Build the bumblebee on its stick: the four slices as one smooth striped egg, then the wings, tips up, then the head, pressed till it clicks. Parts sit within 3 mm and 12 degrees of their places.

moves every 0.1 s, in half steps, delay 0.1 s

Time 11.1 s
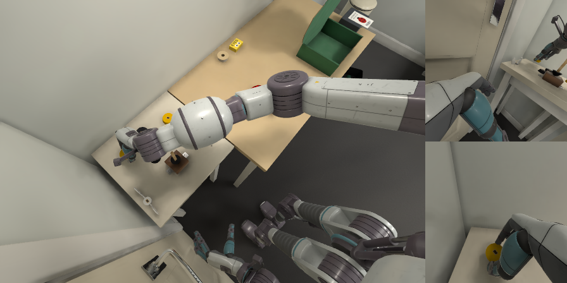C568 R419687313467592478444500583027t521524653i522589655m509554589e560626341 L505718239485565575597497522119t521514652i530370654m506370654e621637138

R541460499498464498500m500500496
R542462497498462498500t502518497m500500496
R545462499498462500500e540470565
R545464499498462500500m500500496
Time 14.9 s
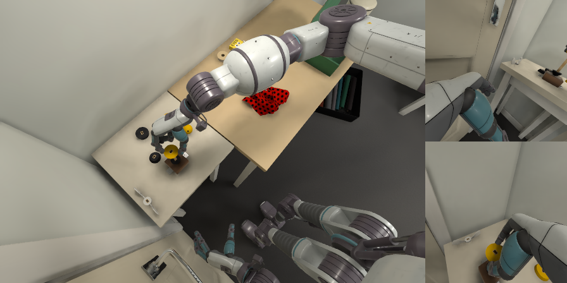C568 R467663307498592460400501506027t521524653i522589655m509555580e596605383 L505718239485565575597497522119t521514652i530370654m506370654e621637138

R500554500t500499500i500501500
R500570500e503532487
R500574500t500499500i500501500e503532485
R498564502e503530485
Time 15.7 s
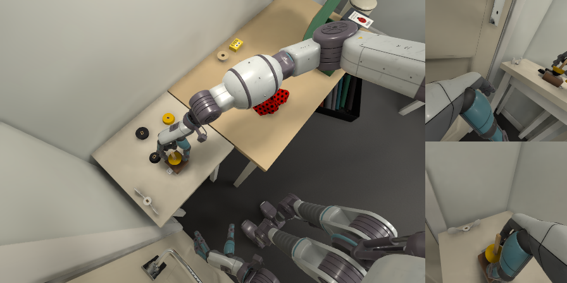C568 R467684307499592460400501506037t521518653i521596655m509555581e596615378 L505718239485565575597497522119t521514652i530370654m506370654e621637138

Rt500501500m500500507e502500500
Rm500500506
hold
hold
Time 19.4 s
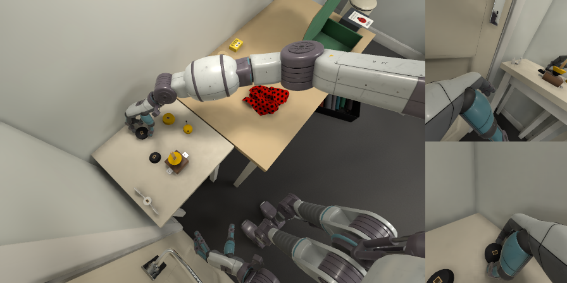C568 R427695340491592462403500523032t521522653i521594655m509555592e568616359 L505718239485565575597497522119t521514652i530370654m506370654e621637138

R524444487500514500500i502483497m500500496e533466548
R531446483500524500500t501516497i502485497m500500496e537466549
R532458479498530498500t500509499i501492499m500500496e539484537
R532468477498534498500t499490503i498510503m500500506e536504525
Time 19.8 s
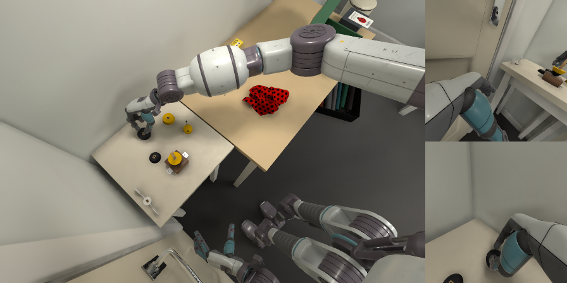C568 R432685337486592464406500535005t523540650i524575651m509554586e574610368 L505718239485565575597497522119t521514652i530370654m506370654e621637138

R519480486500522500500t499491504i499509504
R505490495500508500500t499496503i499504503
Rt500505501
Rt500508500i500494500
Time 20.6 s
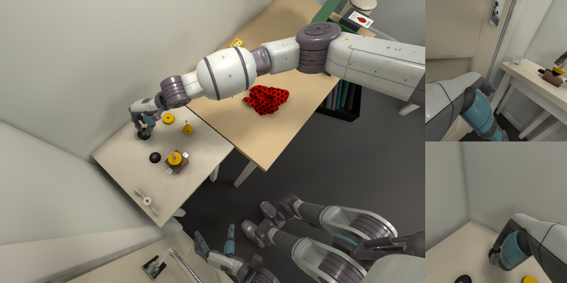C568 R435681335481592465412500547001t522543654i524574655m509554593e579611371 L505718239485565575597497522119t521514652i530370654m506370654e621637138

Rt500506500i501494500
hold
R498502502t500495499i499504499
R495504503500498500500t500490499i499509499
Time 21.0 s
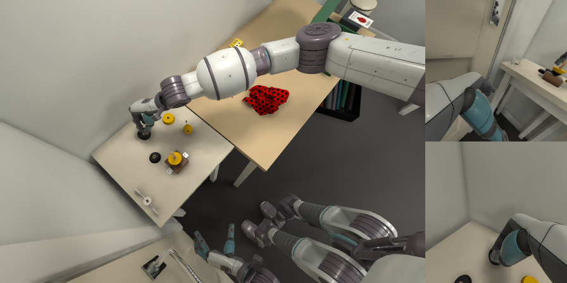C568 R435681335481592465412500547000t522549654i525568655m509554593e579611371 L505718239485565575597497522119t521514652i530370654m506370654e621637138

R493506504500492500500t499487500i498512500
R493508506500488500500t499488500i498512500
R491508508500484500500t500489500i499511500
R489508506500482500500t501489500i499511500
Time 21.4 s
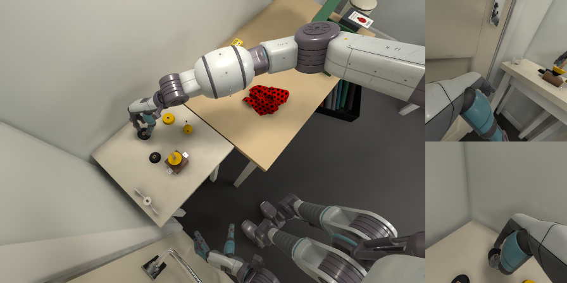C568 R434683336484592464409500542013t521534653i523582655m509554593e578610370 L505718239485565575597497522119t521514652i530370654m506370654e621637138

R487508507500478500500t501488500i499511500
R490512508500476500500t500488500i499511500
R490512510500474500500t500488500i499511500
R488512509500474500500t500489500i500511500
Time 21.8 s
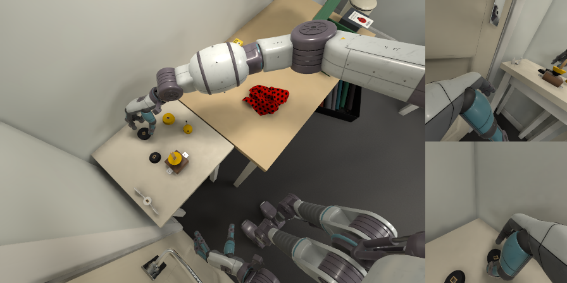C568 R432685337490592462403500526034t521520653i522596655m509554593e574608369 L505718239485565575597497522119t521514652i530370654m506370654e621637138

R487514507500474500500t500491500i500508500
R489516506500474500500t500495500
R493516504500476500500
R493514506500478500500
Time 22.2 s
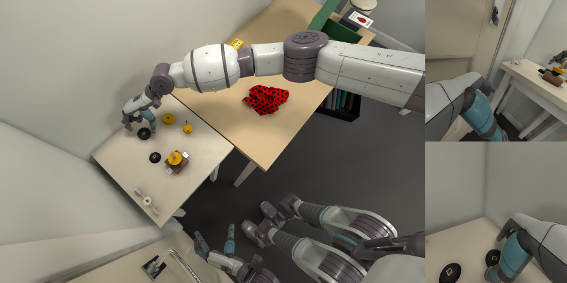C568 R430688339498592460400501507049t522510653i522605655m509554593e568611363 L505718239485565575597497522119t521514652i530370654m506370654e621637138

R495512505502480500500
R496512501502482500500
R496510501500484502500
R498510500500486500500
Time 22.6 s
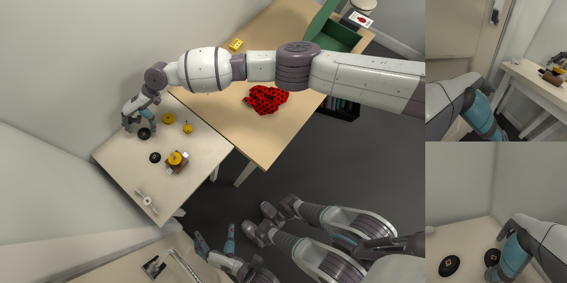C568 R429690339503592461400500492049t522510653i522605655m509554593e563613356 L505718239485565575597497522119t521514652i530370654m506370654e621637138

R498510502500490500500
R498508500500494500500
R500510500502496500500
hold
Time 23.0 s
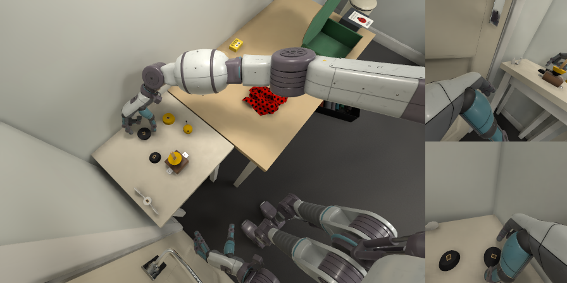C568 R429692339506592461401500485049t522510653i522605655m509554593e559614351 L505718239485565575597497522119t521514652i530370654m506370654e621637138

hold
R500502502t500501500
R502512500t500504500i500497500
R502520498t500505500i500495500
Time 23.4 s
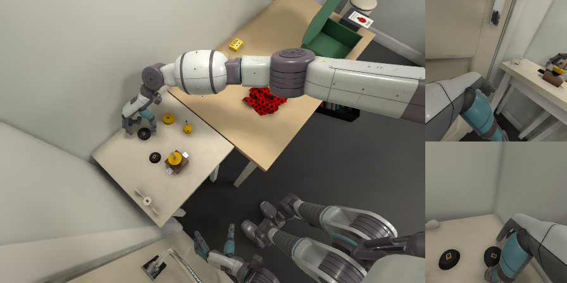C568 R429693339506592462401500485049t521510653i522605655m509554593e558614350 L505718239485565575597497522119t521514652i530370654m506370654e621637138

R500522498t500505500
R500518500t500504500i500495500
R500512500t500504500i500495500
R500504500t500504500i500495500
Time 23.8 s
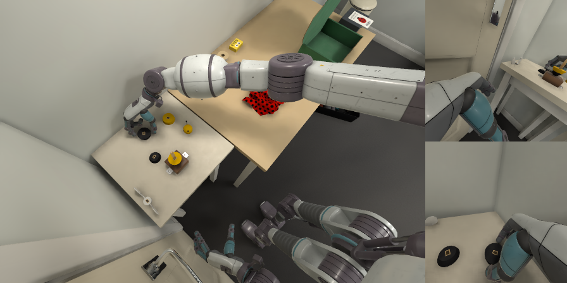C568 R429697339506592461401500485040t521516653i522599655m509554593e557615348 L505718239485565575597497522119t521514652i530370654m506370654e621637138

Rt500504500i500495500
Rt500504500i500495500
Rt500504500i500495500
R500498500t500503500
R500486500t500509499i501490499m500500497e503488512
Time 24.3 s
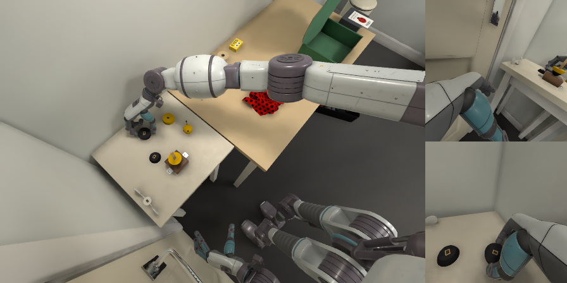C568 R429697339506592462401500485034t521520654i521594655m509554593e557616348 L505718239485565575597497522119t521514652i530370654m506370654e621637138

R502472500t501516497i502484497m500499496e512484526
R513450493500506500500t501518497i502483497m500499496e540484555
R529444484498514500500t502520497i503481497m500500496e566484580
R538438478498524500500m500500496e577472592
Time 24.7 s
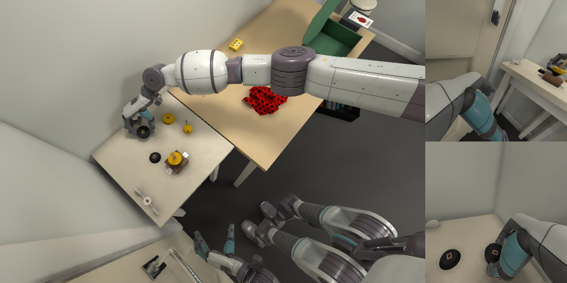C568 R430692338506592462401501486031t521521653i522592655m509554589e561613354 L505718239485565575597497522119t521514652i530370654m506370654e621637138

R546446474498532500500m500500496e575464584
R550456467498534500500t501519497i502481496m500500496e574478568
R548454467498534500500e568490551
R550460465498536498500m500500496e559500538
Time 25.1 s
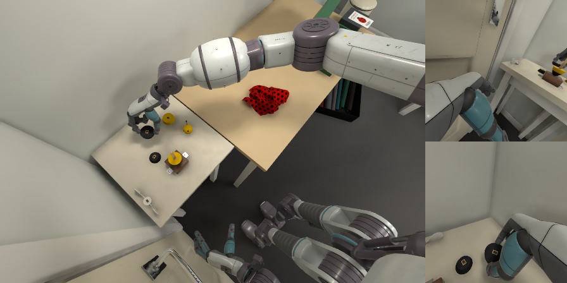C568 R438680333497592462400500508031t522521653i522592655m509554584e577607372 L505718239485565575597497522119t521514652i530370654m506370654e621637138

R550460467498538498500e554504531
R552458466498538500500e549512520
R552460464500536500500m500501498
R548460465500536500500
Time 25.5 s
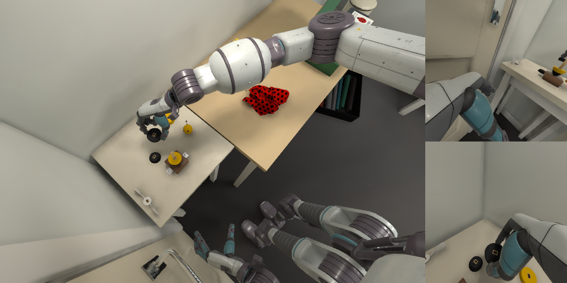C568 R449672326486592463406500535031t522521653i522592655m509554580e589608378 L505718239485565575597497522119t521514652i530370654m506370654e621637138

R548466467500534498500
R543468470500530498500
R537470474500526498500e508510498
R532476477500518498500
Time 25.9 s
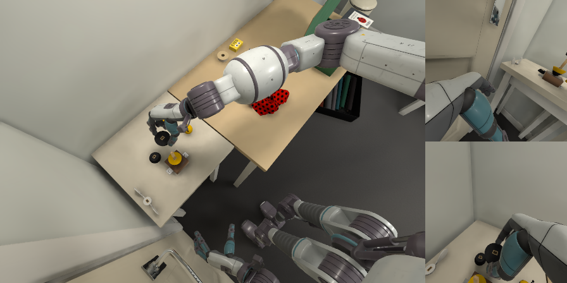C568 R459663320477592468418499557032t522521653i522592655m509555579e596614379 L505718239485565575597497522119t521514652i530370654m506370654e621637138

R525482482500510498500
R516488488
hold
R502498498
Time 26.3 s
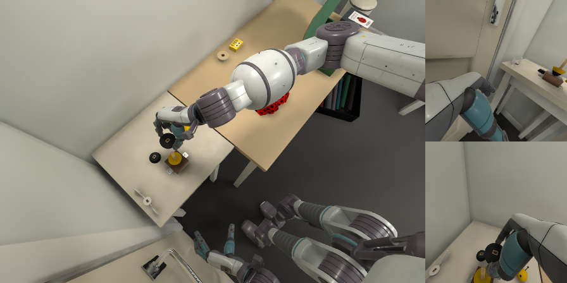C568 R465658316474592470423500564032t522521653i522592655m509555579e597615379 L505718239485565575597497522119t521514652i530370654m506370654e621637138

hold
R500500500
hold
hold
R502502491
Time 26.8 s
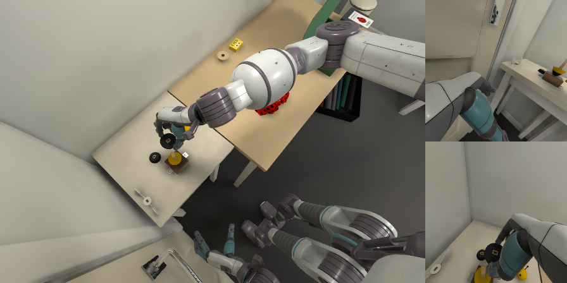C568 R465658316475592470423500564032t522521653i522592655m509555579e597614379 L505718239485565575597497522119t521514652i530370654m506370654e621637138

R506504480502498500500
R508504470
R507504468500498500500
R508506470500498500500e491502496
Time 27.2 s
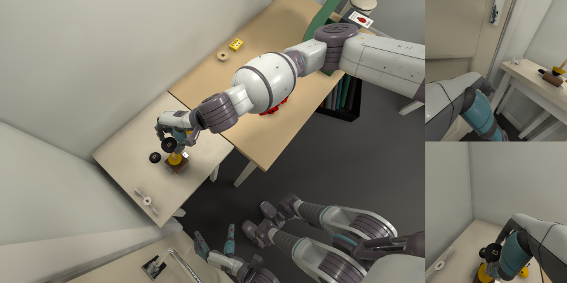C568 R466659311475592470423500563032t522521653i522592655m509555579e596616378 L505718239485565575597497522119t521514652i530370654m506370654e621637138

R505506476e491500498
R503506487500498500500e495502497
R501510496e501504496
R500510500e502504498
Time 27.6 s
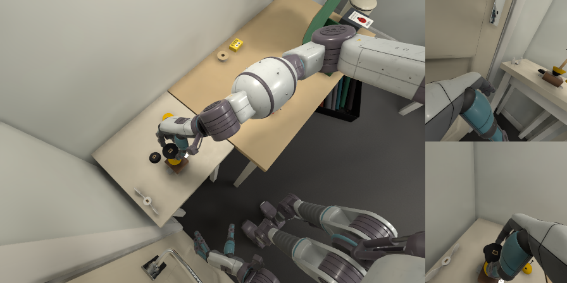C568 R467660307476592470422500562032t522521653i522592655m509555579e595616377 L505718239485565575597497522119t521514652i530370654m506370654e621637138

R500510500
hold
hold
hold
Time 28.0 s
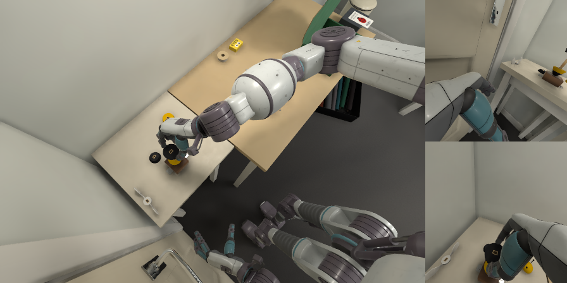C568 R467662307476592470422500562032t522521653i522592655m509555579e595617376 L505718239485565575597497522119t521514652i530370654m506370654e621637138

hold
R500520500t500516497i502484497m500501500
R500542500t500507499i501493499
R500564500t500499500i500501500m500499500
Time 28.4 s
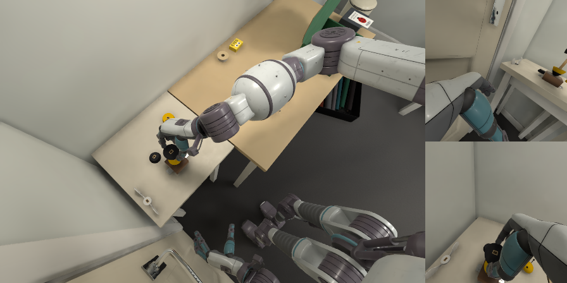C568 R467665307476592470422500562032t522521653i522592655m509555579e595618376 L505718239485565575597497522119t521514652i530370654m506370654e621637138

R500572502m500499500e509530486
R502564500e508522488
R500542502t500499500i500501500
R500518500t500498500i500502500
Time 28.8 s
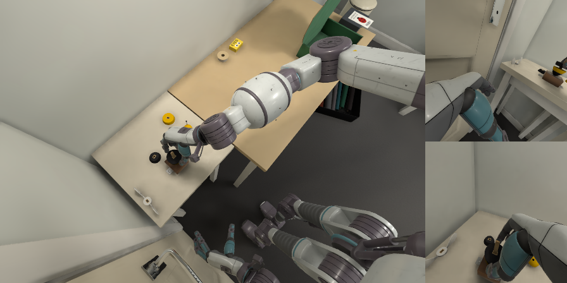C568 R467678307476592470422500562035t522519653i521594655m509555579e598624373 L505718239485565575597497522119t521514652i530370654m506370654e621637138

Rt500494500i500507500m500500503
Rt500494500i500508500m500500507
Rt500497500i500505500m500500507
Rm500500508
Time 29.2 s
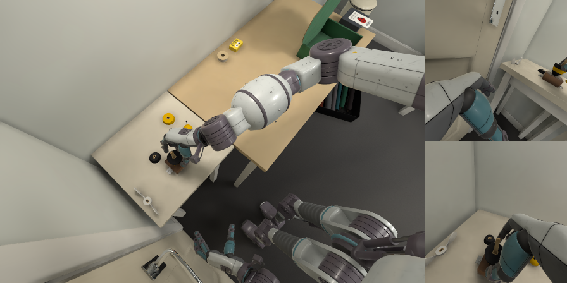C568 R467679307476592470422500562044t521513653i521601655m509554584e598625373 L505718239485565575597497522119t521514652i530370654m506370654e621637138

Rt500501500m500500507
hold
Rm500500503
R500500502t500498500i500502500
R506496511t500496500i500504500
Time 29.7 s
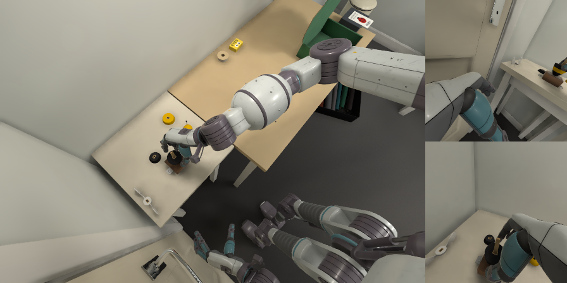C568 R467679307476592470422500562043t522514653i521602655m509554592e598625373 L505718239485565575597497522119t521514652i530370654m506370654e621637138

R516492525
R519490551500506500500
R516492574500512500500e534486523
R501502592500522500500e524490515
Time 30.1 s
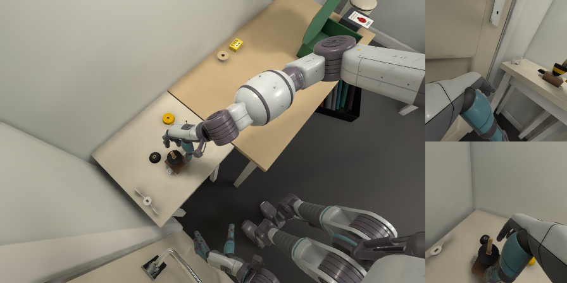C568 R470678313475592470423500564049t521511653i521605655m509554593e602624375 L505718239485565575597497522119t521514652i530370654m506370654e621637138

R481512600500532500500e507500503
R466520599500536498500e488508490
R457524597502536498500e476510483
R454526592502536500500e469512478
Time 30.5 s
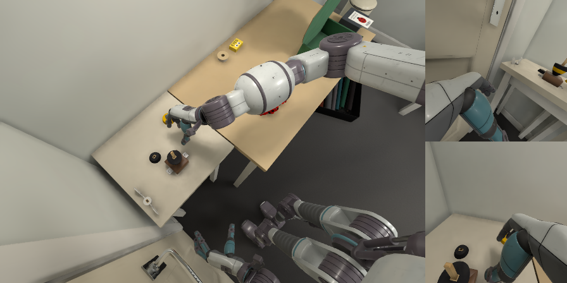C568 R467680334470592475437501578049t521510653i521605655m509554593e605623377 L505718239485565575597497522119t521514652i530370654m506370654e621637138

R457528587502536500500e464512477
R464532573502530500500e466514477
R470532560502524502500e471512480
R479532537502516502500
